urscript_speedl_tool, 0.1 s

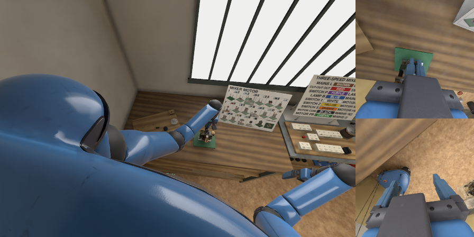R 593 720 76, 0 100 0, 87 0 -50, 94. L 208 805 446, 0 100 0, 99 0 -12, 7. Base. Head 30 58. Camera 922, 0 85 53, 100 0 0

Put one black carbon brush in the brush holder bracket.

speedl(in_tool([0.000, 0.000, 0.000, 0.00, 0.00, 0.00]), a=5) # right
rq_move(0) # right
speedl(in_tool([0.000, 0.000, 0.000, 0.00, 0.00, 0.00]), a=5) # left
rq_move(255) # left
set_base([0.000, 0.000, 0.00])
set_head([0.00, 0.00])
